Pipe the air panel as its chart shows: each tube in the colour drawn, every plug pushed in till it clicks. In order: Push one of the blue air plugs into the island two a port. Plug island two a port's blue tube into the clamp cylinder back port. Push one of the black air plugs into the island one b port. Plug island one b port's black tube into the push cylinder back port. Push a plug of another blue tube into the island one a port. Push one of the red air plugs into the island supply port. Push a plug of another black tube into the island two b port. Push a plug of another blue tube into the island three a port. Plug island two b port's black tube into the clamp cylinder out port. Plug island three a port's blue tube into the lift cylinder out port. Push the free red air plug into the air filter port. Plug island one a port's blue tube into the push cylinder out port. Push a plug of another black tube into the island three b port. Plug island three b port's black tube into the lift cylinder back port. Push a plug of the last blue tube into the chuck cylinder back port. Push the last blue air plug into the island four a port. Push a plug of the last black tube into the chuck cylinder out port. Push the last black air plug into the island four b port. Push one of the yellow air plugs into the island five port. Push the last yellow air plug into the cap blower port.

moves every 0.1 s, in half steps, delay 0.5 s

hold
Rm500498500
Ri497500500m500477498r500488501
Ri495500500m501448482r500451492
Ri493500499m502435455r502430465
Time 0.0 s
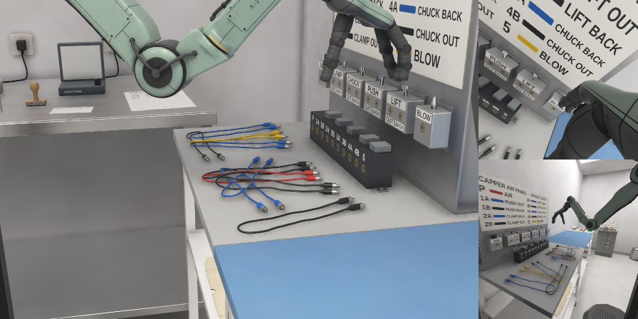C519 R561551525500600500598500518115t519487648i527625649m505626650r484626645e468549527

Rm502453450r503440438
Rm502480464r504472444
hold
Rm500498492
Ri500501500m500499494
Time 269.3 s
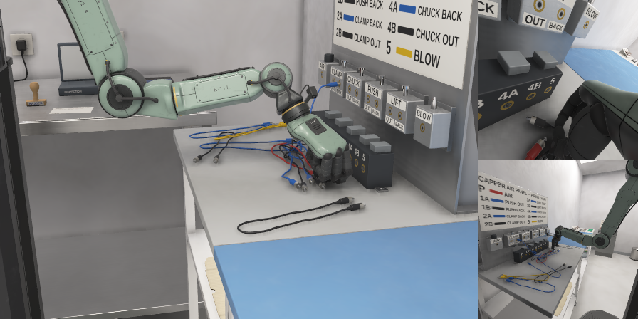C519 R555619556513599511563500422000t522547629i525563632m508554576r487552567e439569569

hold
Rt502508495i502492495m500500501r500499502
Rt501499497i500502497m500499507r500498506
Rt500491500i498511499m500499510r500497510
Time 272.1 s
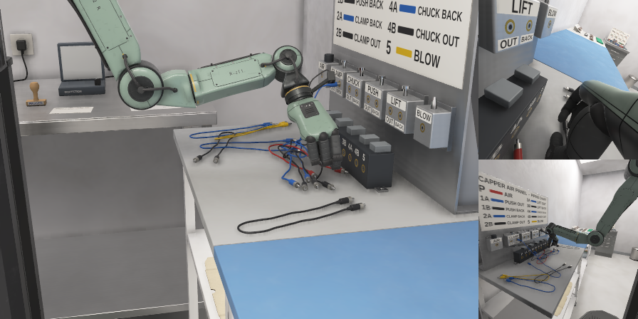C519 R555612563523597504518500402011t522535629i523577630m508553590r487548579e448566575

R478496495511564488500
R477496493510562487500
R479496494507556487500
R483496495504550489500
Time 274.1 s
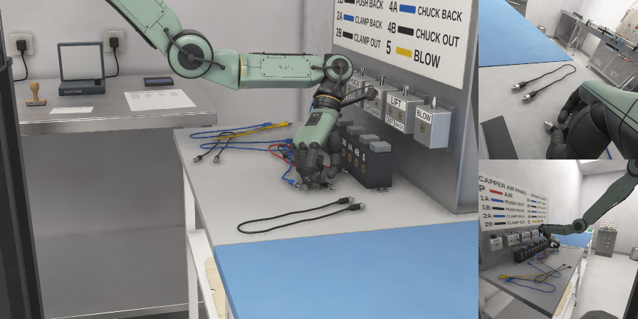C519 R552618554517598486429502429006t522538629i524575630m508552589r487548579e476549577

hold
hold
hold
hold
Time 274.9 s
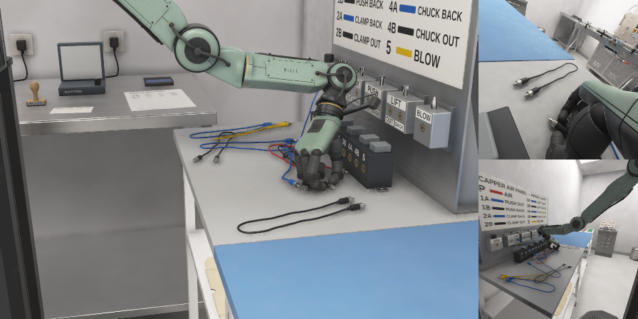C519 R552622553515598485429500429008t522537629i524576631m508552590r487548580e480546577

Ri500495500
Ri500495500
Rt500496500i500499500
Rt500499500i500499499m500500499r500500499
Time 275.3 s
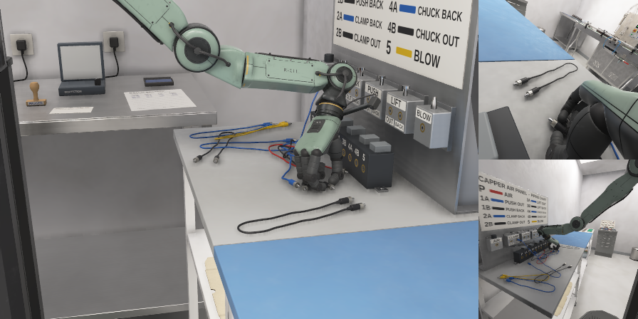C519 R552622553515598485429500429008t522537628i524576631m508552590r487548580e480545577

Rt501502499i501497498m500500496r500500497
Rt501505498i501495497r500500496
Rm500500496
Rt500505499i501495499m500500496r500500497
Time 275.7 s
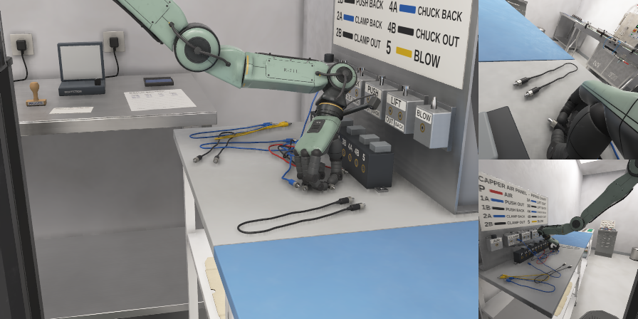C519 R552622553515598485429500429002t522540628i524570631m508552590r487548580e480545577

Ri501495499m500500496r500500497
Rt500505499m500500496r500500497
Rt501506499i501495498m500500496r500501497
Ri501494498m500500496r500501497
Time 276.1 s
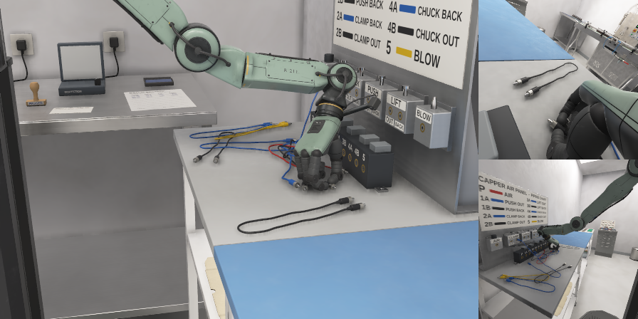C519 R552622553515598485429500429001t523540627i525568629m508553586r487548576e480545577

Rm500500497r500501497
Rm500501497r500501497
hold
hold
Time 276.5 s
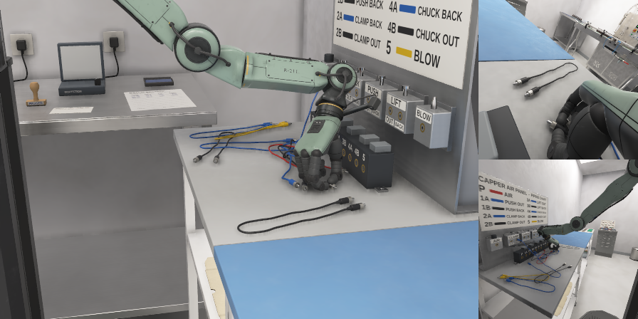C519 R552622553515598485429500429000t522541627i525568630m508553581r487549573e480545577

Rt501506498r500502499
hold
R500494500t501509496i501491495m500500501r500501500
R501478502500498500500t502516492i502485490r500499501
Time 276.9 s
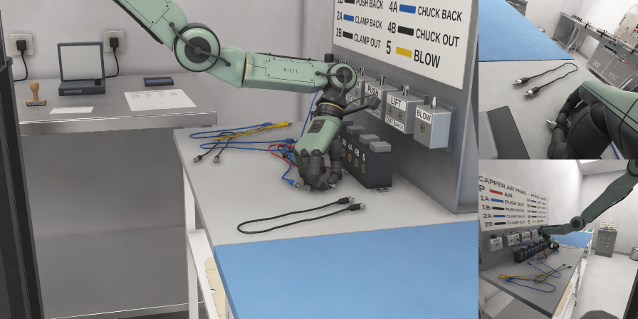C519 R552622553515598485429500429000t522541628i525567631m508553577r487550569e480545577

R503458503502496499500t503521489i503481488
R503442510503488497500t503517492i502485491m500500499r500500499
R505434516505482496500t504519491i501483490
R504438520507476492500t505521489i503481488
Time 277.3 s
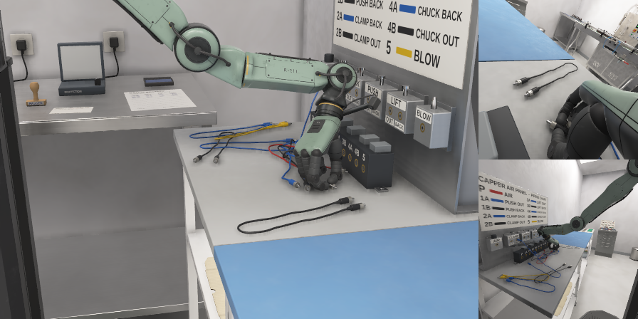C519 R552622553515598485429500429000t522541628i525567630m508554576r487552568e480545577

R503448523508470491500t505522488i504480487
R500454526508466488500
R500450528510460490500
R499444534515448496500
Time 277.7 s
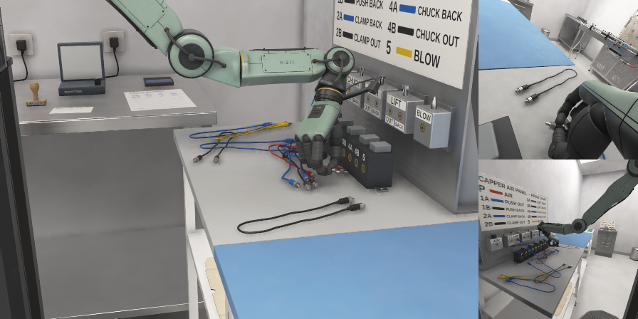C519 R553612555517598488434502425000t521543628i526566630m508554576r487551568e476549577

R503438542517438499500
R510438544519436498500
R521444545519442498500
R543458540514460499500
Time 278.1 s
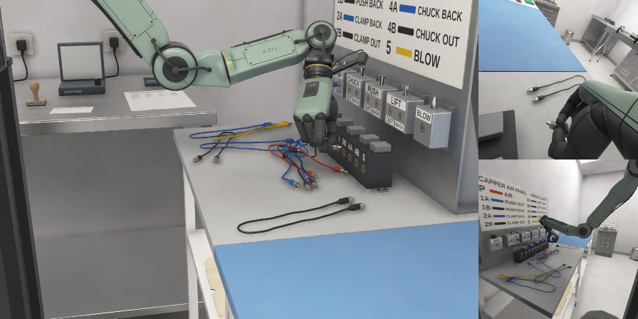C519 R554600561526597499454512412000t522543628i525566630m508554576r487552567e467556578

R560472534509476498500
R569488529504488499500
R566498524503496500500
R554504516
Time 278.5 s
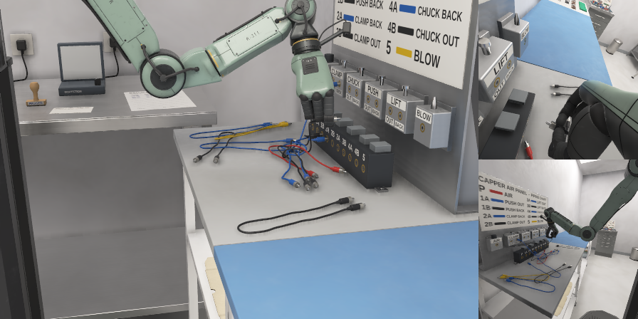C519 R555586571522595523497524403000t522543628i525566630m508554576r487552567e460560577

R536506507
R518506503
hold
Rt504517491i504483489m500501499
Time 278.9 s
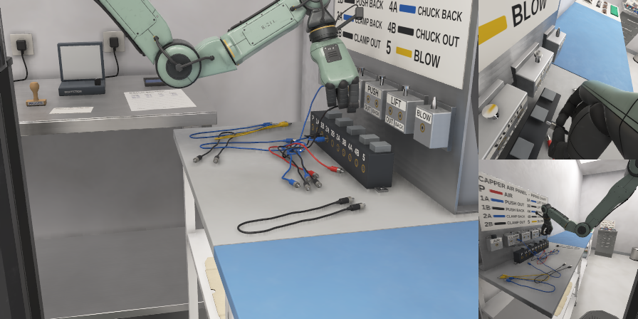C519 R568581579518593532514530406000t522543628i525566630m508554576r487552567e469554577

Rt504513493i503487492m500501498r499501498
Rt503509496i502491495
R504498499500498500500r500501500
R508498501m500500501r500500501
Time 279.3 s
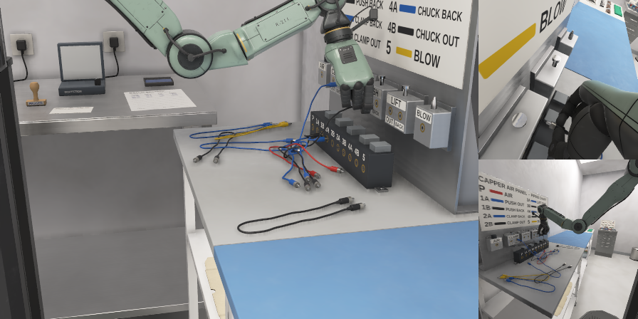C519 R574583581518593533514530406000t522543628i525566630m508554576r487552567e475549579

R511498501
R513498503
R511498504499500498500
R510498502
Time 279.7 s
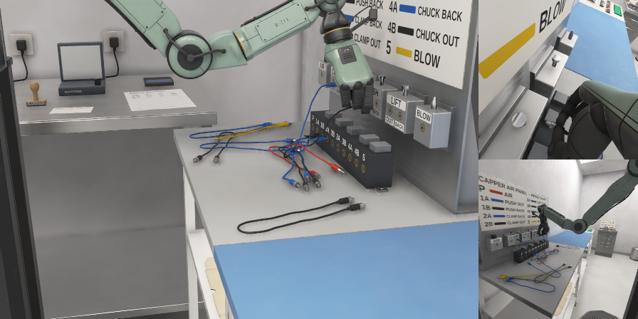C519 R574583581518593533514530406000t523543628i525567631m508555574r486552566e475549579

R508498501t503511495i502489493
R508496501t502511495
Rt502513494i502486491r500499501
Rt503515492i503484489
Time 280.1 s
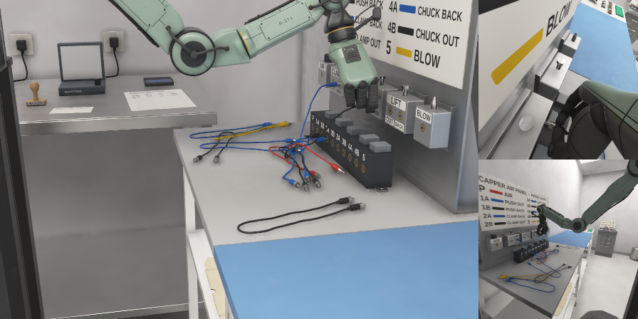C519 R577582581518593533515530406000t523542628i525567631m508555575r486552567e477548579

Rt503517491i501482488
R504496502500498500500t504519489i500480485
Rt505521488i504478485
hold
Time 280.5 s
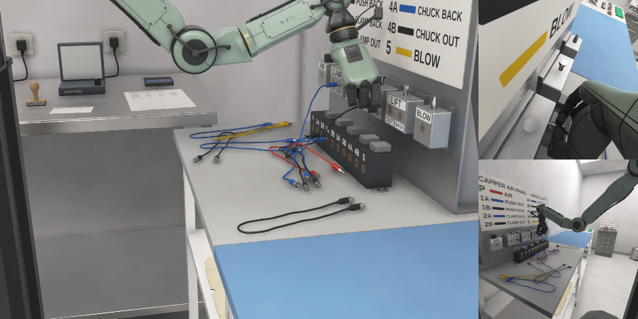C519 R578582581518593532515530406000t523543628i526567631m508555575r486552567e478547579

hold
Rt506521488
R501498502
R503496503
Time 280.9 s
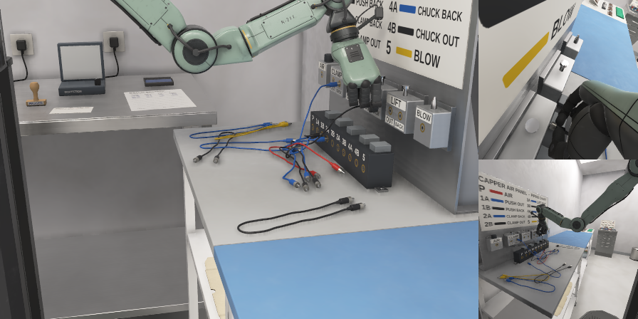C519 R578582581518593532515530406000t522543628i525567631m508555575r486551567e478547579

R507494502
R510496502
R514496504
R517496505
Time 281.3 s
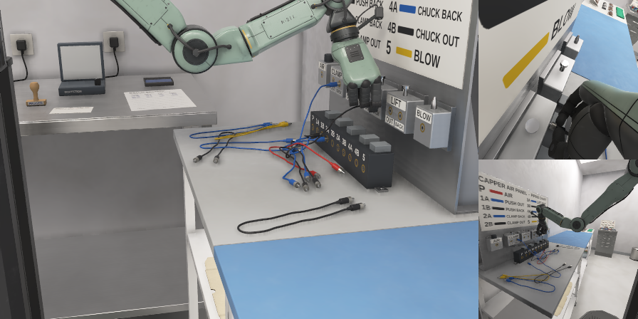C519 R578582581518593532515530406000t521543628i525567632m508555575r486551567e478547579

R518498503
R521498504
R519498505
R519498505t504521488
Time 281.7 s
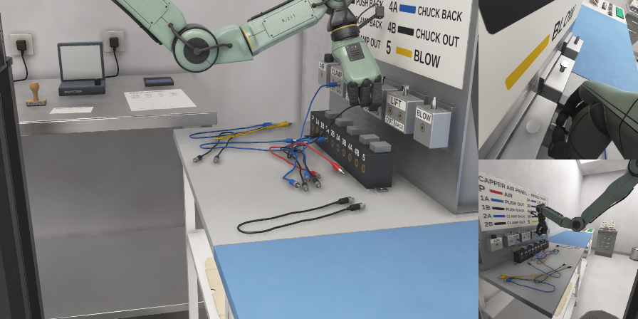C519 R579581582518593532515530406000t522543628i525567632m508555575r486551567e479546579

R522498505
hold
hold
hold
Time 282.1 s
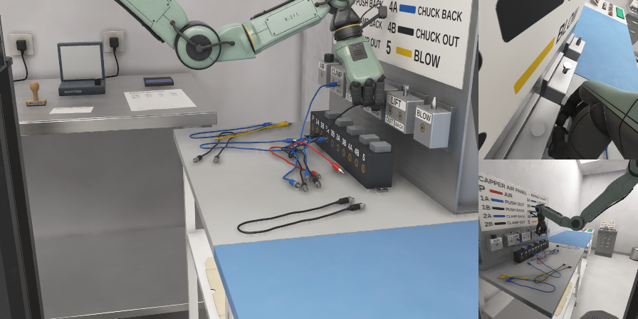C519 R580581582517593532515530406000t522543628i524567632m508555575r486551567e480545580

R517498505
R510498502
R501498502t504516491i504483489
R501498502t501506498i501494497
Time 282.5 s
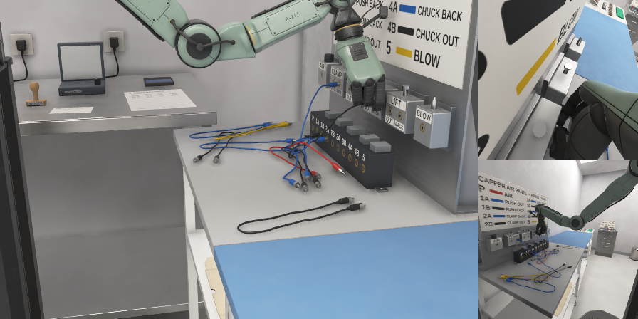C519 R581581582518593532515530406000t520544628i524568632m508555575r486551567e481544580

Rt499500500i500501500
Rt500499500
hold
Rt500498500i500500499
Rt500496500i500503500
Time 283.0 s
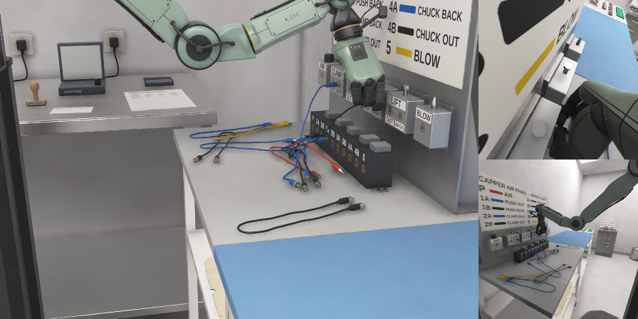C519 R581581582518593532515530406000t520544628i524568632m508555575r486551567e480545580

Rt501493500i499508499m500499504r500499503
Ri499509499m500499507r500499506
Rt502497501i500504499m500500507r500499506
Rt501500501m500500507r500499507
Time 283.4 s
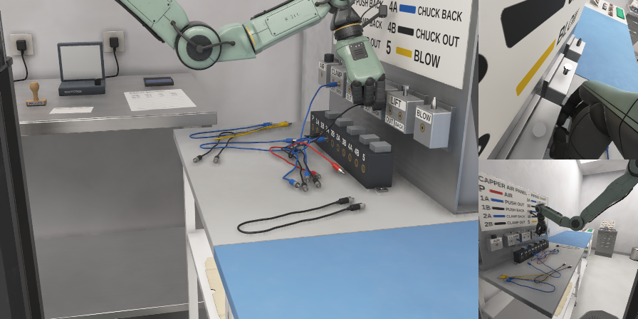C519 R581581582518593532515530406000t520543628i524569632m508555575r486551567e480545580

Ri500498500m500500506r501499506
Rt501501500m500499506r501499505
Rr500499503
hold
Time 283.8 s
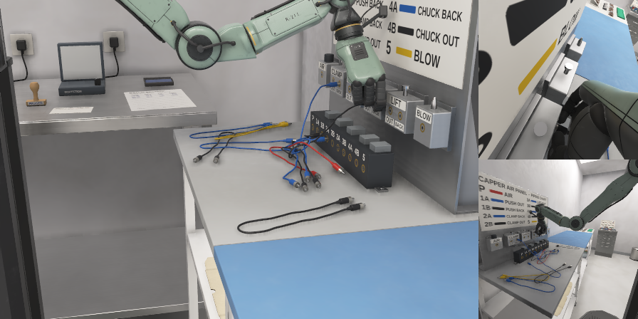C519 R581581582518593532515530406009t520537628i523576631m508554579r486550570e480545580

R497498500
R490486498
R480472491497502500500
R458474480493504498500
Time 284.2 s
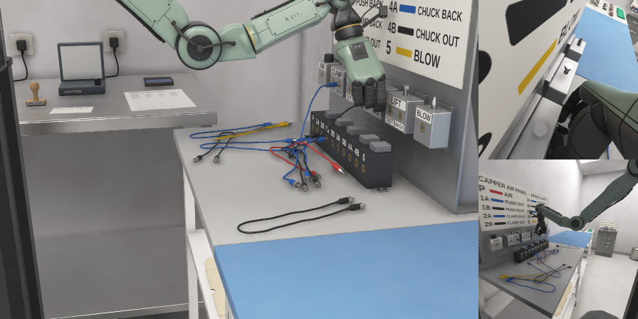C519 R581581582518593532515530406009t522537629i523576631m508553587r487549578e480545580

R436488469489506499500
R423506465485510497500
R417524467482512497500
R421550479478512498500
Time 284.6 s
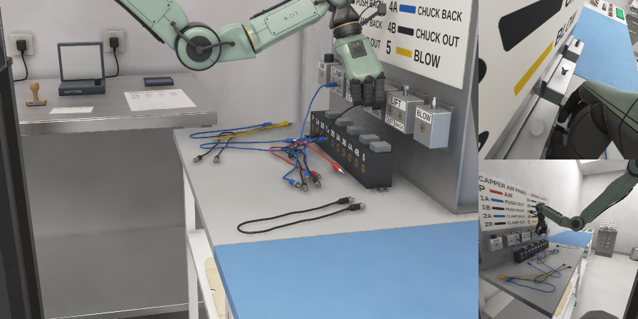C519 R579579582518593532515529406008t522537629i523576631m508553589r486548580e480545580

R431572494476514499500
R447584507478514498500
R464584516482512499500
R482574522489506499500
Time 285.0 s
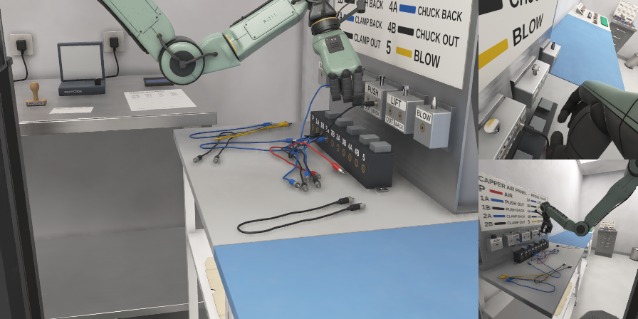C519 R565577574522595522510520403008t522537629i523576631m508553589r486548580e471553579

R496564524494502499500
R502554522
R505542522
R503524513
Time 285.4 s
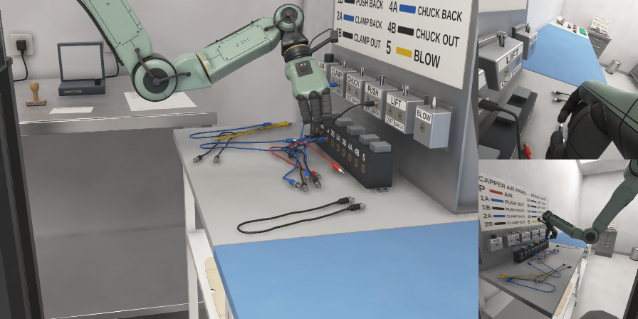C519 R552593573526597504500504400008t522537629i523576631m508553589r486548580e455562580

hold
hold
hold
R507502505507512502500
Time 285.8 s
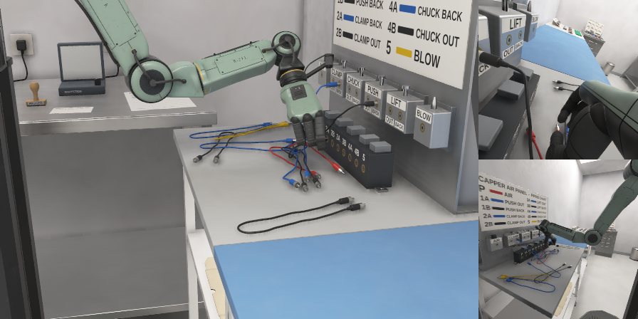C519 R551606577526597499498499400008t522537629i523576631m508553589r486548580e451564582

R516508513514524504500
R521510516518532503500
R521514516520534502500
R516518513516524500500
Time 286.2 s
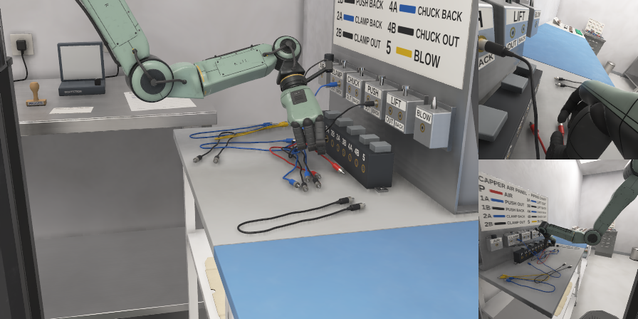C519 R551608578526597499498500400008t522537629i523576631m508553589r486548580e452563583

R508522507508512501500
R504524502
R504520502
R503512500t500499500
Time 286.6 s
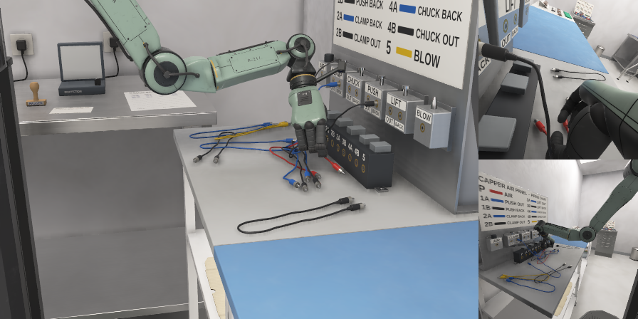C519 R555610581525597505479510403008t522537629i523576631m508553589r486548580e459559584

R500504500
hold
hold
R504506502t500501500i500499500
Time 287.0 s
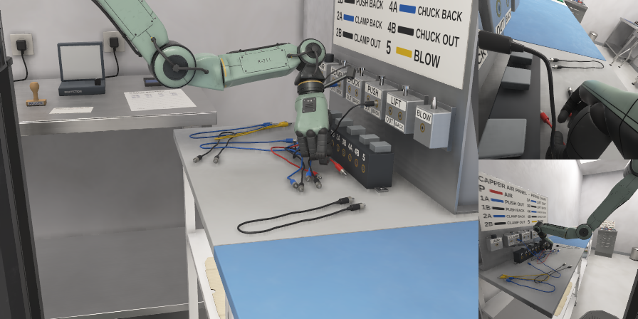C519 R556615583524597508471515406008t522537629i523576631m508553589r486548580e465556585

R510512502500502500500t500502499i500498499
R510510502t501504498i501495498m500500498r500500498
Rt500502500i500497500m500500501r501500500
Rt500503501i501496501
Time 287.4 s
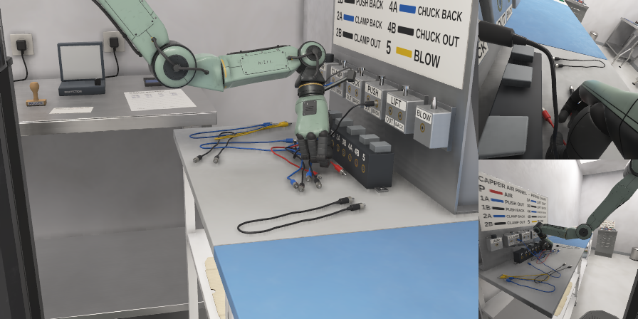C519 R557616583525597508471515405009t522536629i523576631m508553589r486548580e465556585

Ri500496501r500500501
Rt500503500i501495500
R500500500t500504500i501495500
Rt500504500i501495500
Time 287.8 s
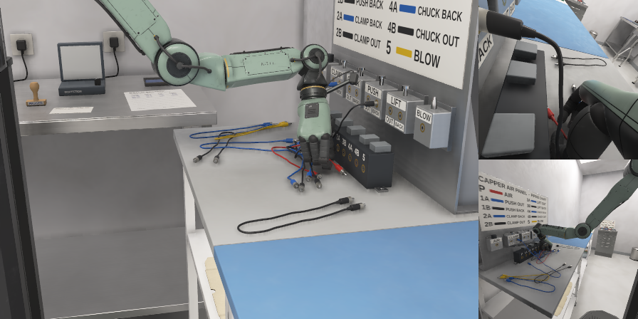C519 R558618583525597508470515406005t523539628i524573630m508553588r486548579e467555585

Rt500504500i500495500
Rt500504500i500494499
Rt500505499
Rt500505499i501494498
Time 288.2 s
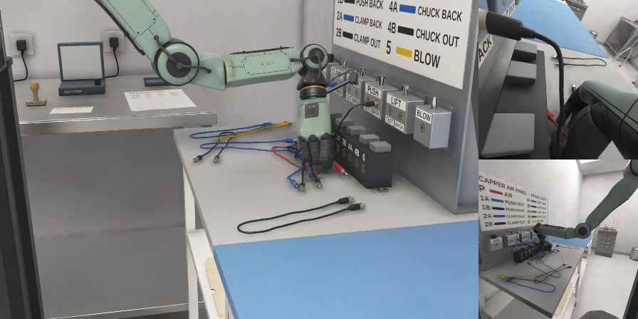C519 R558618583525597508470515406000t522541629i525568631m508553590r487548580e467555585

Rt501503498i501497498
Rt501506497i501493496m500500497r500500497
Rt502509495i502490494m500499496r500500496
Rt502510495i502490494
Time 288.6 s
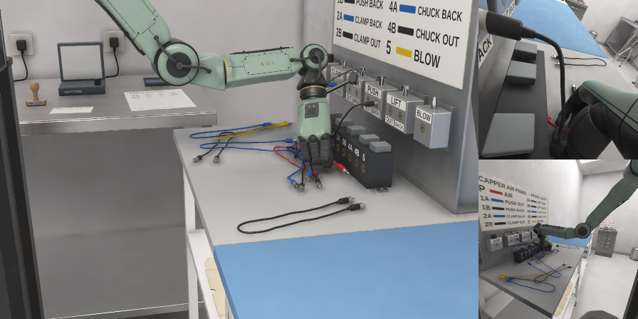C519 R558618583525597508470515406000t522544629i525564632m508553590r486548580e467555585

Rm500500496r500500497
Rm500500496r500500497
Rm500500496r500500497
Rm500500496r500501497
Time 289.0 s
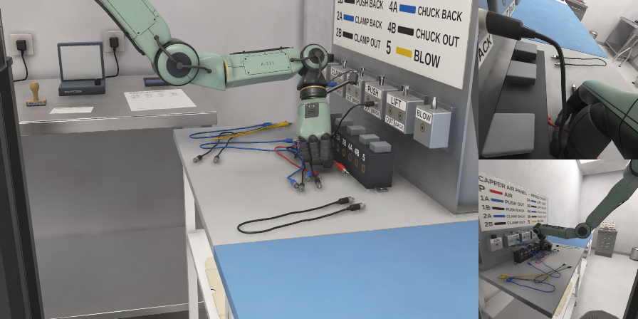C519 R558618583525597508470515406000t522545629i525563631m508553588r486548578e466555585

Rm500500496r500501497
R497498500500498500500m500500496r500501497
R490488498499496498500m500500497r500501497
R478476495496494498500m500501497
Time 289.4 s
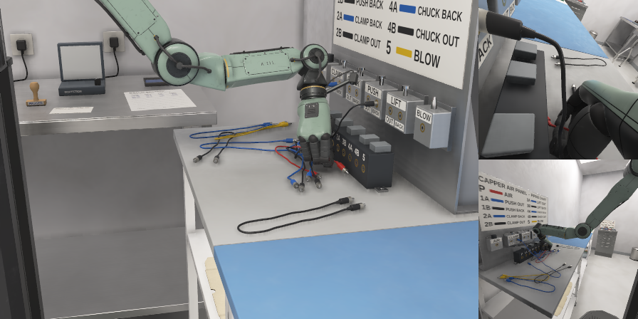C519 R558618583525597508470515406000t522547628i525561630m508552583r487548574e467555585

R464470493495494497500r500501498
R451468493493494498500m500501499r500502498
R439470495493492501500
R431476497491490502500
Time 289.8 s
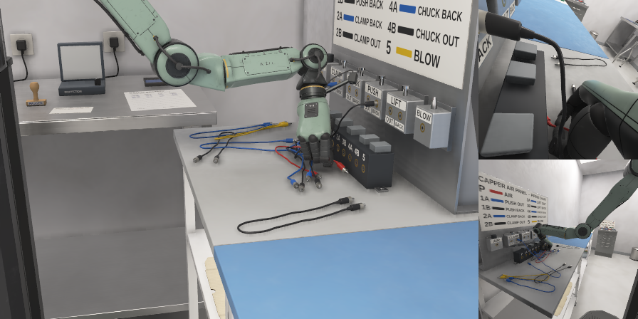C519 R558617583525597508471515405000t522547628i525561630m509552578r486550570e466555585

R426490501491484505500
R426502503491478508500
R427514505491474508500
R428522506491470508500
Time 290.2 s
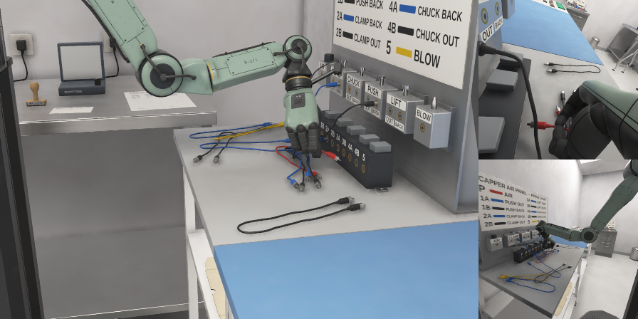C519 R549611582526596505476512404000t522547628i525561630m509553576r486552567e457561584

R437528507493468508500
R448530509496468508500
R458532508498470507500
R469532507499472506500
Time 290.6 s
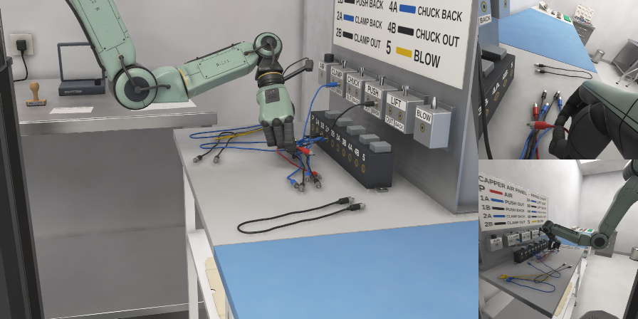C519 R533609582522597502490504401000t522547628i525561630m509554576r486552567e442567581

R479528506499478506500
R487520506500486503500
R493512503
hold
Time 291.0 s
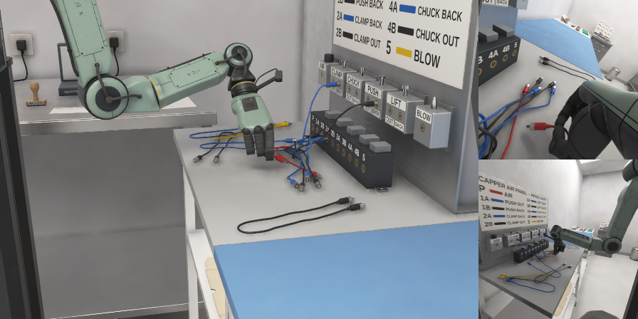C519 R519615583516599502514500401000t522547628i525561630m509554576r486552567e426572576

hold
hold
hold
hold
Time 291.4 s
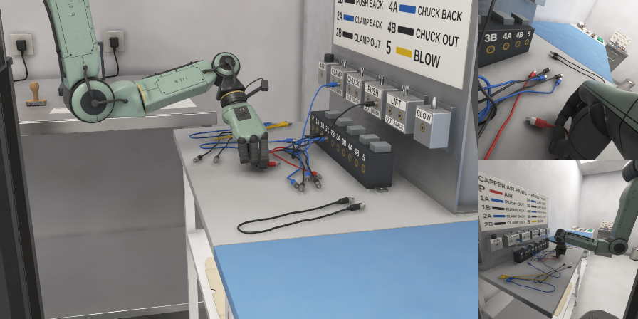C519 R515621585513599504528500404000t522547628i525561630m509554576r486552567e418573573

hold
hold
Rt501508496i502493495r500499501
Rt500502498i500499498m500499504r500498504
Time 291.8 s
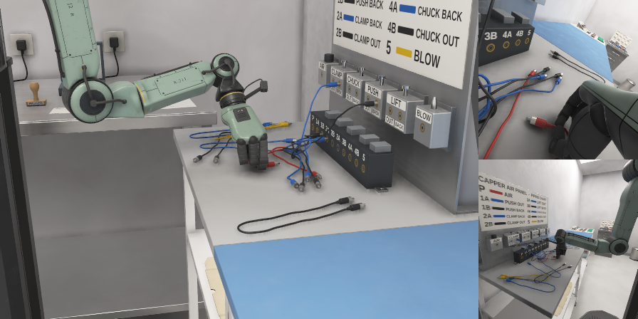C519 R515621585513599504528500404000t522547628i525561630m509554576r486552567e418573573

Rt500494500i498510500m500498509r500499507
Rt499489501i497515500m499500508r500498510
Rt500489501i498515500m499500508r500498508
Rm499501504r500499505
Ri499502500m500500503r500499503
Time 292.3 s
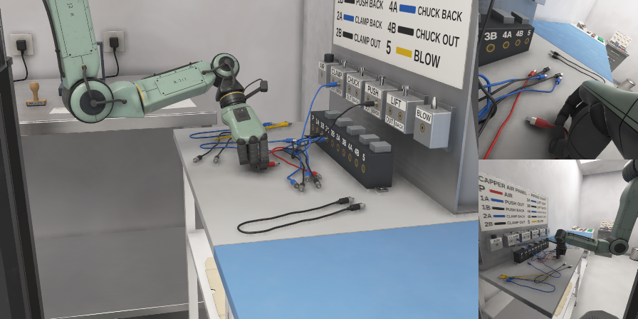C519 R515621585513599504528500404000t523547628i527561630m509554576r486552567e418573573

Rt500499500m500500502
Rt500501500
Rt500501500i500499500
Rm500500501
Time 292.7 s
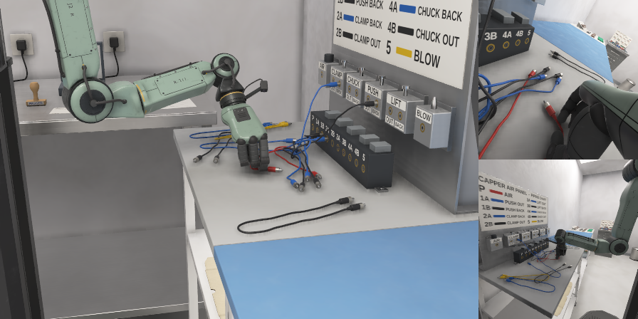C519 R515621585513599504528500404009t522537628i524577630m508552586r487549578e418573573

hold
hold
R500490500
R500478500
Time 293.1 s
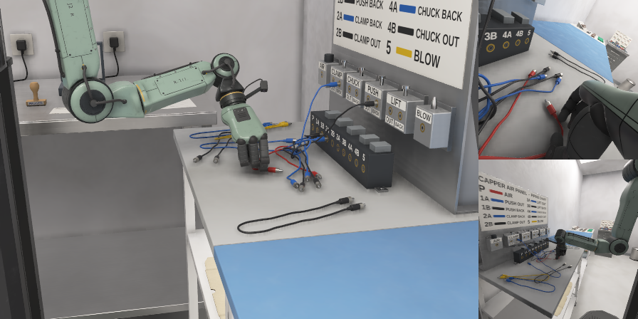C519 R515621585513599504528500404010t522535628i523578630m508552589r487548580e418573573

R497468500500500497500
R494464499501500494500
R493462498502500493500
R493466498502500493500
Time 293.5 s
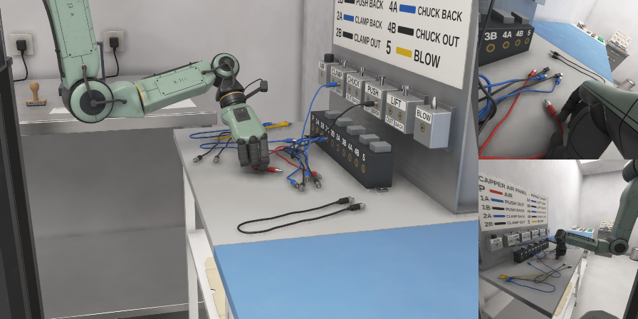C519 R515621585513599504528500404010t522536629i523577630m508552589r487548580e418573573

R496480498
hold
hold
hold
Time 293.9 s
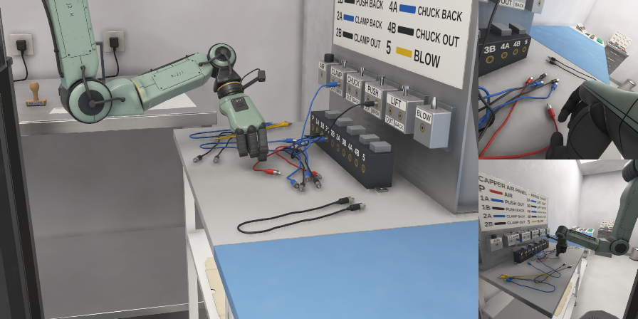C519 R514613585516599504528500404010t522536629i523577630m508552589r487548580e417573572

R507486531502504499500
R515474563503508497500
R522478588502514496500
R526488602505518493500
